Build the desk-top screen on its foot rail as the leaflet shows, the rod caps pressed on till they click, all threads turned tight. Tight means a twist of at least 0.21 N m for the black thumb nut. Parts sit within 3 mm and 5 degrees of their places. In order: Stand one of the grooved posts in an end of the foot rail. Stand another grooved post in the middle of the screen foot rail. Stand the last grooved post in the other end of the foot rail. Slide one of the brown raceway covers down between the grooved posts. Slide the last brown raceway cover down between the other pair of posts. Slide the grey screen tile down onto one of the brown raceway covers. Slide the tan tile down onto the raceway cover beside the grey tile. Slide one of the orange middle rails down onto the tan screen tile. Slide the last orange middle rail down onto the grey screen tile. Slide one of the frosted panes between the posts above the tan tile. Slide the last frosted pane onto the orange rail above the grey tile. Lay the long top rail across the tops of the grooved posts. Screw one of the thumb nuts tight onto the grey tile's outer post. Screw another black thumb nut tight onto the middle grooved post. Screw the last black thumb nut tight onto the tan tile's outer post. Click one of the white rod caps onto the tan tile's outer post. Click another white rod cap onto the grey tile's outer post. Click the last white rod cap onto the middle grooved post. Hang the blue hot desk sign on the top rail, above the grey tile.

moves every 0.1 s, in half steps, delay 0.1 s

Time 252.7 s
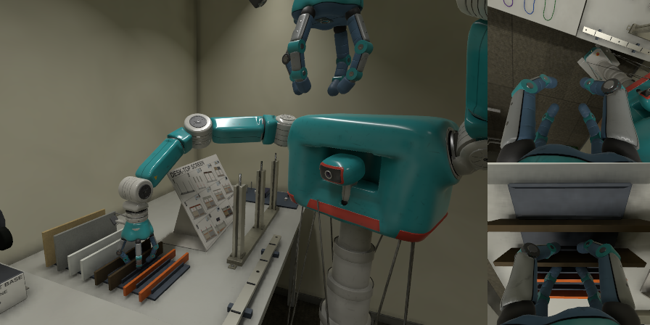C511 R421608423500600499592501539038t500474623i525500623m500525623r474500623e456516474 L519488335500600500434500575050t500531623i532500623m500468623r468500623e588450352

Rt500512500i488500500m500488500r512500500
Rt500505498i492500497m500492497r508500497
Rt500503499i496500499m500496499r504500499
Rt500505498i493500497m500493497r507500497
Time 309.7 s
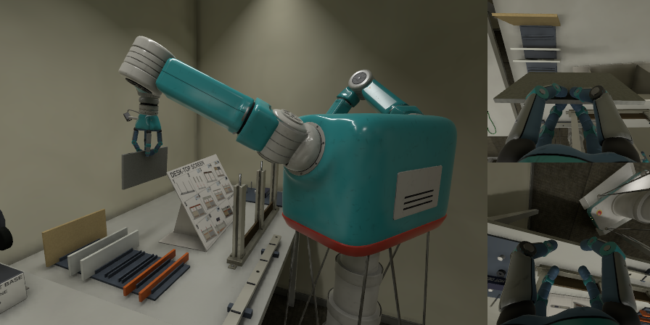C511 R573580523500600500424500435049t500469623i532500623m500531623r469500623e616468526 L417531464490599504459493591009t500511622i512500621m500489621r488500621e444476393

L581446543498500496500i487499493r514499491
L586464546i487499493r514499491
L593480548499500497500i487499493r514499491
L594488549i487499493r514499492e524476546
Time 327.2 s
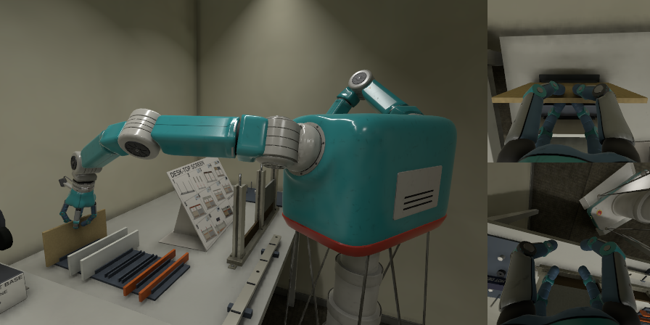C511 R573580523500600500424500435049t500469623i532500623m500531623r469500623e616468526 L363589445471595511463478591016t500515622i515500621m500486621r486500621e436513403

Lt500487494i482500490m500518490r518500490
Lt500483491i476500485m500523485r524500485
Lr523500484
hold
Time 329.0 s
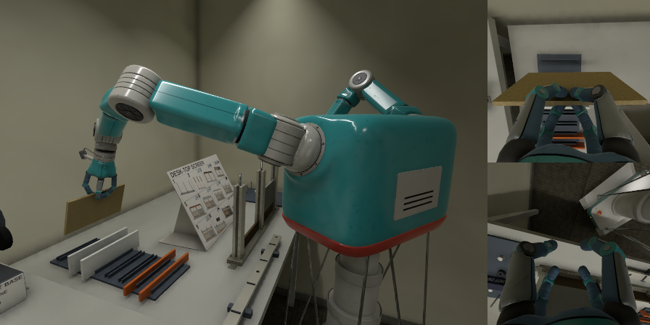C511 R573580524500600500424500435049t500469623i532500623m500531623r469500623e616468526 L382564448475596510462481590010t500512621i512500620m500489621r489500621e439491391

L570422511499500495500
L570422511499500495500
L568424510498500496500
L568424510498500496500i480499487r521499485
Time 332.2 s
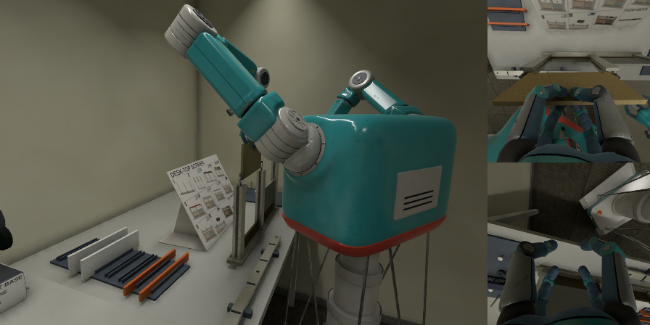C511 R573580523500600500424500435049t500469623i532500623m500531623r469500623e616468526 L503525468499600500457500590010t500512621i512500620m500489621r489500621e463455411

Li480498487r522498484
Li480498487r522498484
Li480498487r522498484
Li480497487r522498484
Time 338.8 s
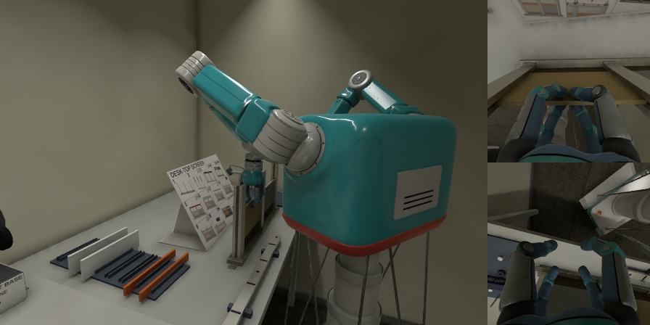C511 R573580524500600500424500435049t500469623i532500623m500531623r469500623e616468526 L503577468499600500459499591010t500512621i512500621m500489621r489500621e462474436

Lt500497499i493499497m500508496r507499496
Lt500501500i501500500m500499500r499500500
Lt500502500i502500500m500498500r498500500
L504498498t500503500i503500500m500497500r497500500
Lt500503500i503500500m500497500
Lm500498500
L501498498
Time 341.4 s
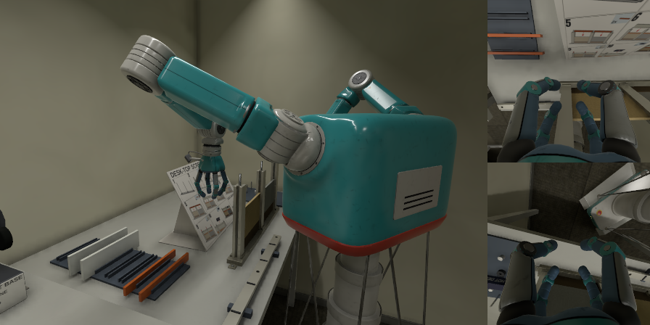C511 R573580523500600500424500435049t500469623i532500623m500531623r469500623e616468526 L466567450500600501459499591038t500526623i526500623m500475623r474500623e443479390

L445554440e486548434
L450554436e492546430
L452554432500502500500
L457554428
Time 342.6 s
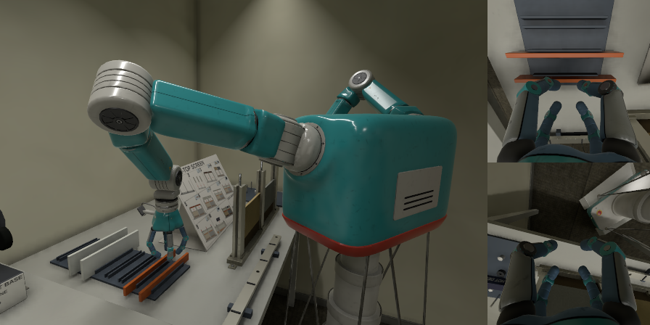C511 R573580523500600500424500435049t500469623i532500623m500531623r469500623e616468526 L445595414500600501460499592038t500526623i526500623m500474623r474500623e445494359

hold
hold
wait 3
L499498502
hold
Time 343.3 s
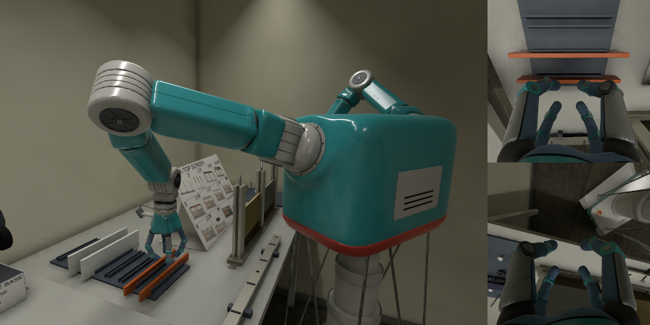C511 R573580523500600500424500435049t500469623i532500623m500531623r469500623e616468526 L444596413500600500460500592038t500526623i526500623m500474623r474500623e445494358

hold
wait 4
L501514498
L501530498e487514522
L501536498498500499500e485520521
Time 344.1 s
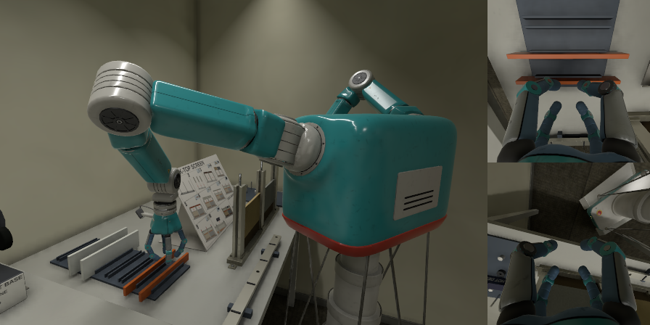C511 R573580523500600500424500435049t500469623i532500623m500531623r469500623e616468526 L444597413500600500460500592038t500526623i526500623m500474623r474500623e445494360

L501534498e487518522
L500526500
L502518501
L501514498
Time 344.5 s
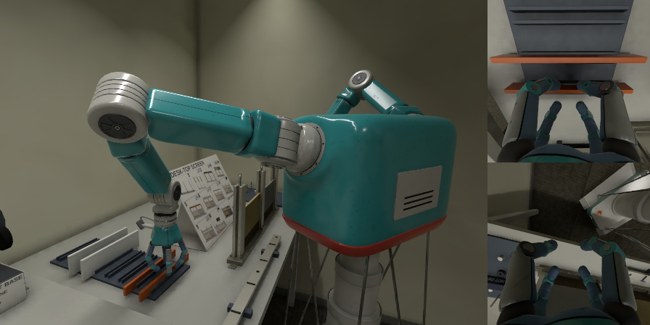C511 R573580523500600500424500435049t500469623i532500623m500531623r469500623e616468526 L444605413500600500460501592038t500526623i526500623m500474623r474500623e441498365

L501510498
L501504498
hold
hold
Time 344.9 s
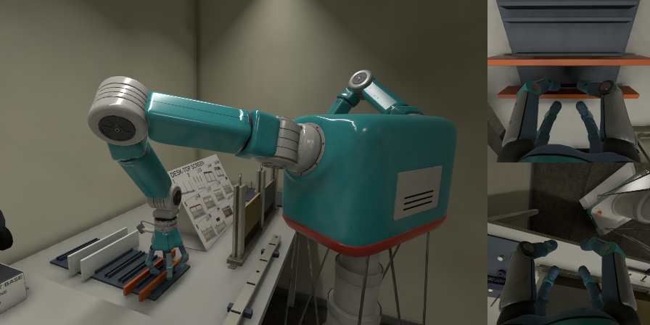C511 R573580523500600500424500435049t500469623i532500623m500531623r469500623e616468526 L444608413500600500460501592038t500526623i526500623m500474623r474500623e441499366

Lt500497500i496500500m500504500r504500500
Lt500489500i488500500m500512500r512500500
Lt500489500m500512500r512500500
Lt500495500i496500499m500504499r504500499
Lt500494498i490500496m500510496r510500496
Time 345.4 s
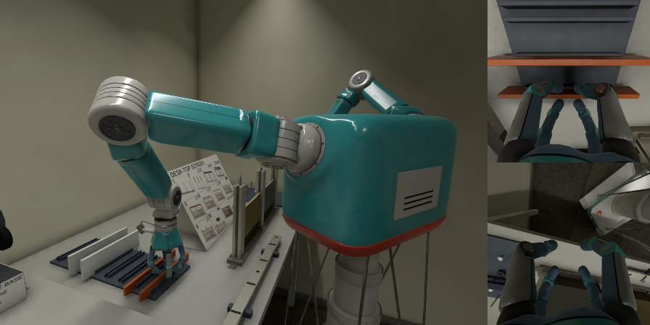C511 R573580523500600500424500435049t500469623i532500623m500531623r469500623e616468526 L444608413500600500460501592022t500518623i518500624m500482624r482500624e441499366

Lt500489494i482500490m500518490r518500490
Li484500492m500516492r516500492
Lt500494497i488500494m500510495r510500495
Lt500492496i485500492m500512494r511500494
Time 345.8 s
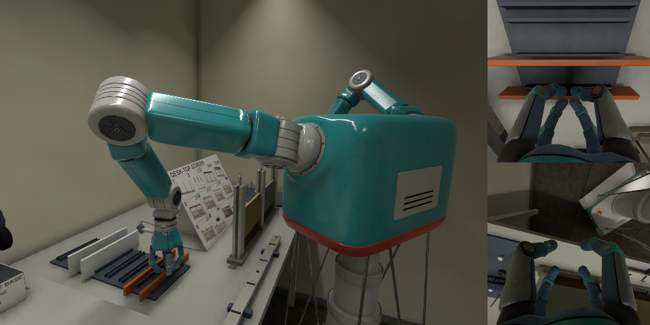C511 R573580523500600500424500435049t500469623i532500623m500531623r469500623e616468526 L444608413500600500460500592010t500513621i513500621m500489621r489500621e441499366

Lt500491495i483500490m500514492r514500492
Lt500490495i482500490m500515492
L501496498i482500489m500515491r515500491
L502486501t500490494i481500489m500516491
L505472503t500489494i481500488m500516490r516500491
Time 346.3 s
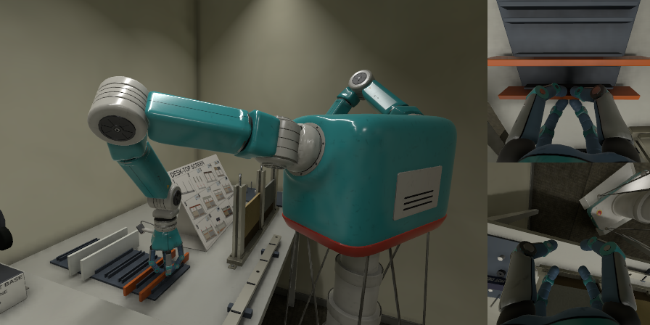C511 R573580523500600500424500435049t500469623i532500623m500531623r469500623e616468526 L444608413500600500460501592009t500512621i513500622m500489621r489500621e441499366

L510460511i480500488
L517454519t500488493i479500486m501518488r517500489
L528444535500498500500i478500486r518500489
L537434547m501519488
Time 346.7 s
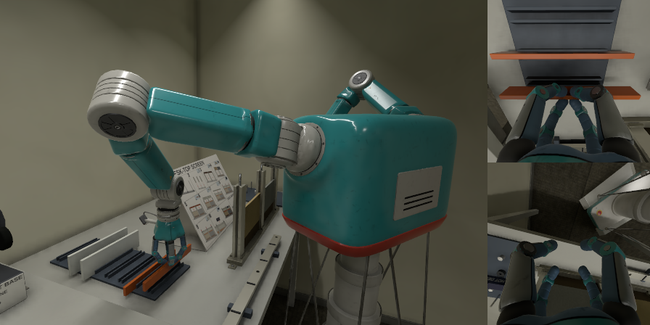C511 R573580523500600500424500435049t500469623i532500623m500531623r469500623e616468526 L446600415500600500460500592009t500512621i512500622m500489621r490500621e442497363

L544428551t500486491i476500483m501521486r520500487
L546426553m501521486
L546426553m501521486
L547428551m501521486
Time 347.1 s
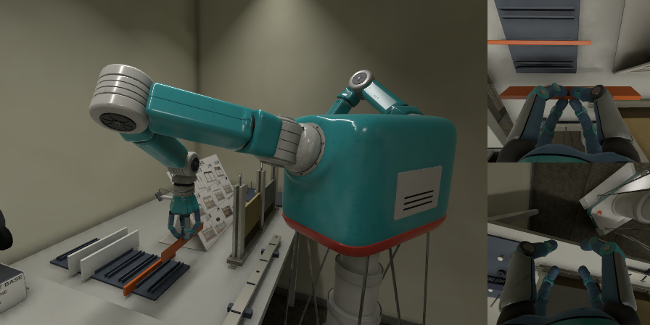C511 R573580523500600500424500435049t500469623i532500623m500531623r469500623e616468526 L455585426500600500459500591009t500512621i512500622m500490621r490500621e442494366

L549428550500498500500e494474545
L549426550
L550426548
L551428547t500487492m501521486
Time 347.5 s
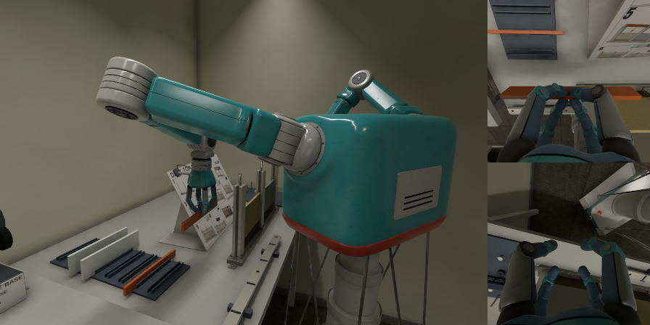C511 R573580523500600500424500435049t500469623i532500623m500531623r469500623e616468526 L466569438500600500459500591009t500512621i512500622m500490621r490500621e441489376

L551426547m501521486
L553426548m501521486
L556428547500498500500i475500483m502521486
L559430546m502521486e519458567
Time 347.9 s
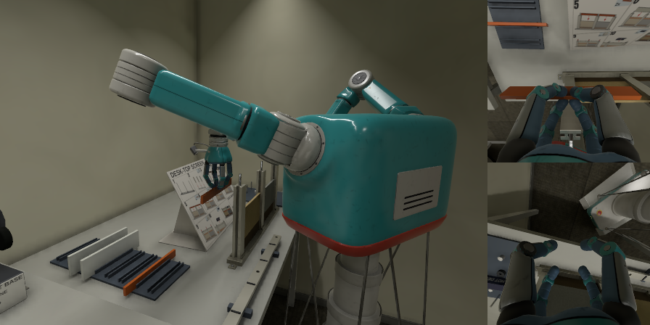C511 R573580523500600500424500435049t500469623i532500623m500531623r469500623e616468526 L479552450500600500458500591009t500512621i512500622m500490621r490500621e442480392

L560434547m502521486e526454566
L562438548m502521486
L567450549m502521486
L569466548502498501500m502521486
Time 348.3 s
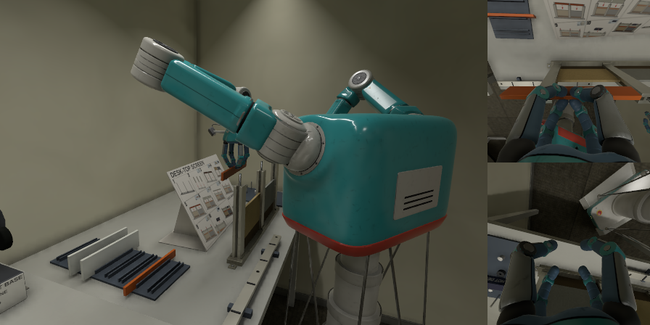C511 R573580523500600500424500435049t500469623i532500623m500531623r469500623e616468526 L492538461500600500458500591009t500512621i512500622m500490621r490500621e449471407

L558494536i475501482m502521486
L538518522m502521486
L517528510m502521486
L505528503m502521486
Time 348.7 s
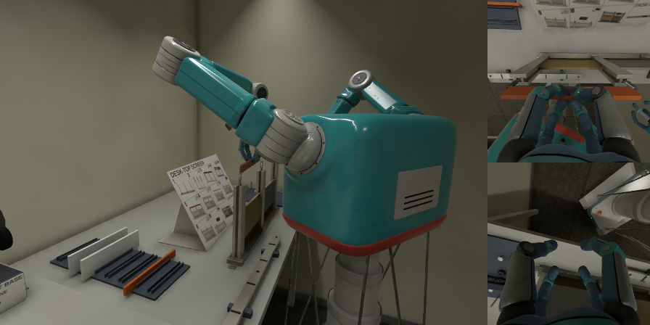C511 R573580524500600500424500435049t500469623i532500623m500531623r469500623e616468526 L503538468499600500457500590009t500512621i512500622m500490621r490500621e453470417

L503522499m502521486
L501514498m502521486
L500506496m502521486
Lm503521486r519501488
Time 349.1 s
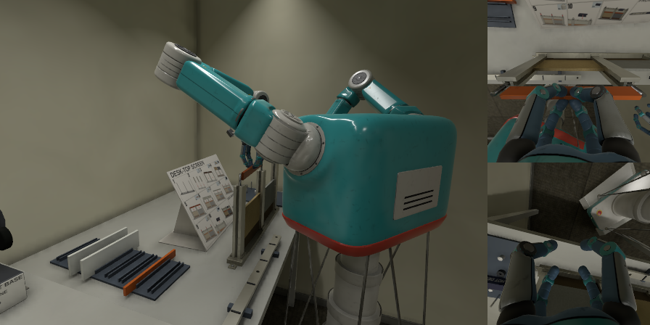C511 R573580523500600500424500435049t500469623i532500623m500531623r469500623e616468526 L503543468500600500457500590009t500512621i512500622m500490621r490500621e453472420

L501498498m503521486r519501488
Lm503521486r519501488
Lm503521486r519501488
Lm503521486r519501488
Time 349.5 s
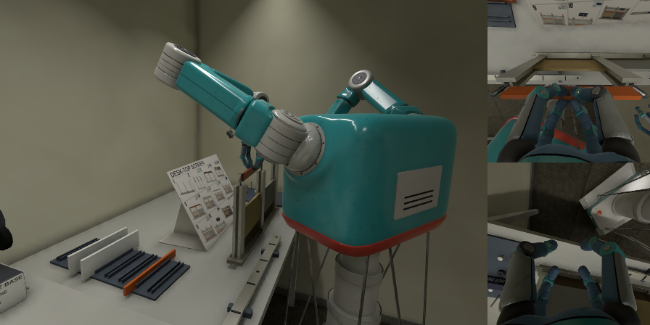C511 R573580523500600500424500435049t500469623i532500623m500531623r469500623e616468526 L503544468500600500457500590009t500512621i512500622m500490621r490500621e453472420

Lt501487493i475501481m503521486r519501488
Lt501487493m503521486r519501488
Lt501487493i474501481m503521486r519501488
Lt501487492i474501481m503521486r519501488
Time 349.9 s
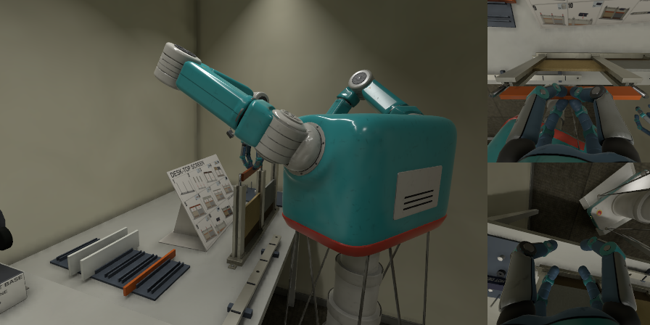C511 R573580523500600500424500435049t500469623i532500623m500531623r469500623e616468526 L503544468500600500457500590009t500512621i512500622m500490621r490500621e453472420

Lt501487492i474501481m503521486r519501488
L500498500498500499500t501487492i474501481m503521486r519501488
L500500500498502496500t501487492i474501481m503521486r519501488
L498502499496502495500t501487492i474501481m503521486r519501488
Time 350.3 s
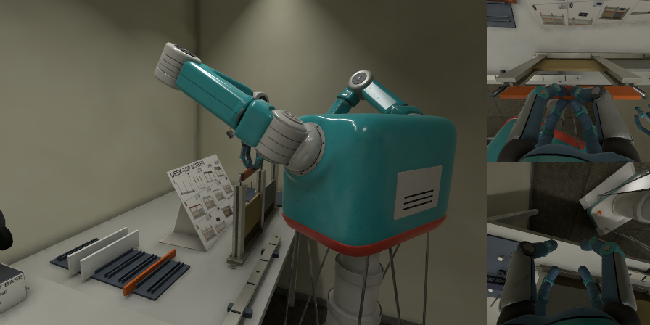C511 R573580523500600500424500435049t500469623i532500623m500531623r469500623e616468526 L503544468500600499457501590009t500512621i512500622m500490621r490500621e452473420

L498502499498502496500t501487492i474501481m503521486r519501488
L501502498498502496500t501487492i474501481m503521486r519501488
L501500498t501487492i474501480m503521486r519501488
L501500498499500497500t501487492i474501480m504521486r519501488
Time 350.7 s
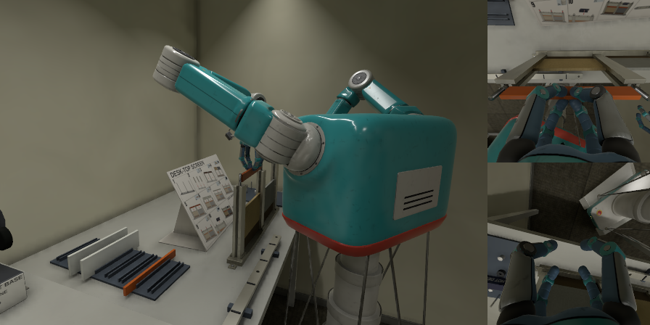C511 R573580523500600500424500435049t500469623i532500623m500531623r469500623e616468526 L503545468504600497459504591009t500512621i512500622m500490621r490500621e452474420

Lt501487492i474501480m504521486r519501488
Lt501487492i474501480m504521486r519501488
L500496500t501487492i474501480m504521486r519501488
Lt501487492i474501480m504521486r519501488
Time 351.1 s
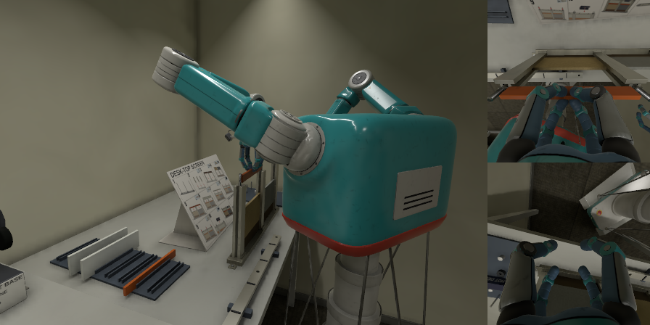C511 R573580523500600500424500435049t500469623i532500623m500531623r469500623e616468526 L503545468505600497459505591009t500512621i512500622m500490621r490500621e451474420

Lt501487492i474501480m504521486r519501488
Lt501487492m504521486r519501488
Lt501487492m504521486r518501488
Lt501487492m504521486r518501488
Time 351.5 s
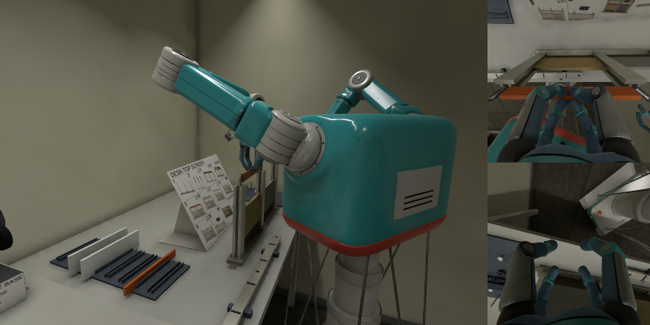C511 R573580523500600500424500435049t500469623i532500623m500531623r469500623e616468526 L503545468505600497459505591009t500512621i512500622m500490621r490500621e451474420

Lt501487492m504521486
Lt501487492i473501479m504521486
Lt501487492i473501479m504521486r518501489
Lt501487492i474501480m504521486r518501489
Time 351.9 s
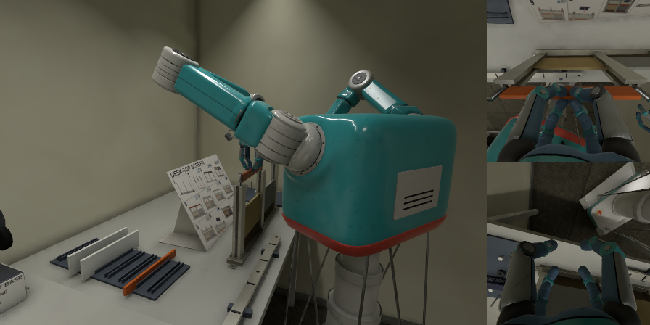C511 R573580523500600500424500435049t500469623i532500623m500531623r469500623e616468526 L503545468505600497459505591009t500512621i512500622m500490621r490500621e451474420

Lt501487492i474501480m504521486r518501489
Lt501487492i473501479m504521486r518501489
L502498497t501487492i473501479m504520486r518501489
Lt501487492i473501479m504520486r518501489
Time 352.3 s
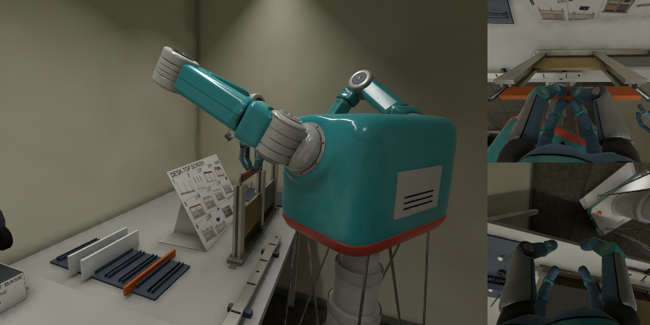C511 R573580523500600500424500435049t500469623i532500623m500531623r469500623e616468526 L503545468505600497459505591009t500512621i512500622m500490621r490500621e451474420

Lt501487492i474501480m504521486r518501489
Lt501487492i474501480m504521486r518501489
Lt501487492m504520486r518501489
Lt501487492i474501479m504520486r518501489
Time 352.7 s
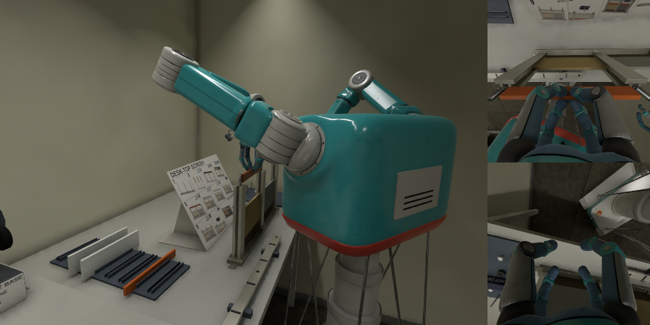C511 R573580523500600500424500435049t500469623i532500623m500531623r469500623e616468526 L503545468505600497459505591009t500512621i512500622m500489621r490500621e451474420

L500500500499502502500t501487492i473501479m504520486r518501489
L500504500t501487492m504520486r518501489
L503506499t501487492m504520486r518501489
L501506498t501487492m504520486r517501489
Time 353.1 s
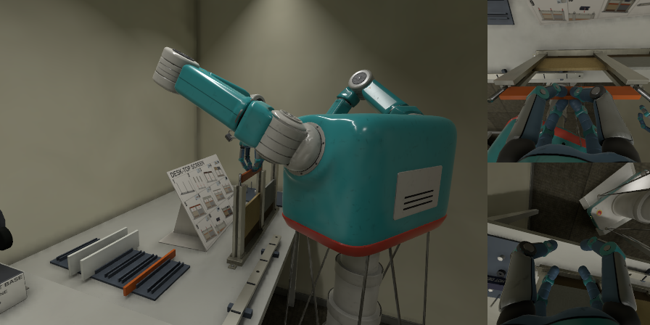C511 R573580523500600500424500435049t500469623i532500623m500531623r469500623e616468526 L503546468504600496459505591009t500512621i512500622m500489621r490500621e451475420

L501506498t501487492i474501479m504520486r517501489
L501508498t501487492i474501479m504520486r517501489
L501508498t501487493i474501480m504520487r517501490e502498504
L501504498t501487493i474501480m505520487r517501490
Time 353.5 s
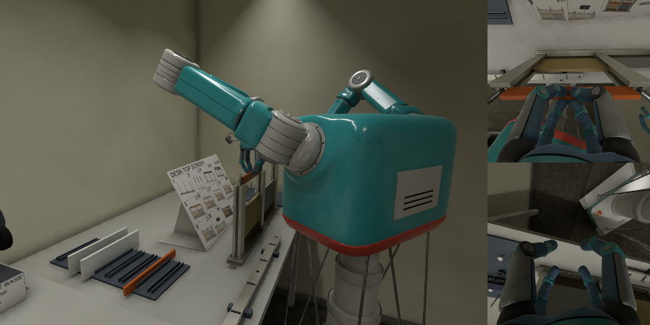C511 R573580523500600500424500435049t500469623i532500623m500531623r469500623e616468526 L503548468504600496459505591009t500512621i512500621m500489621r490500621e451475421

L501500498t501487493i473501480m505520487r517501490
Lt501487492i474501480m505520487r517501490
Lt501487492i473501479m505520487r517501490
Lt501487492i473501479m505520487r517501490
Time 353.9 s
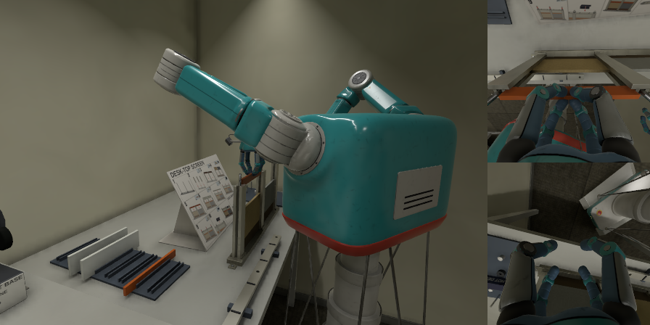C511 R573580523500600500424500435049t500469623i532500623m500531623r469500623e615468526 L503549468504600496459505591009t500512622i512500621m500489621r490500621e452475422

L501504498t501487492i473501479m505520487r517501490
L501518498t501487492i473501479m505520487r517501490
L501536498t501487492i473501479m505520487r517501490
L501550498t501487492i473501479m505520486r517501490
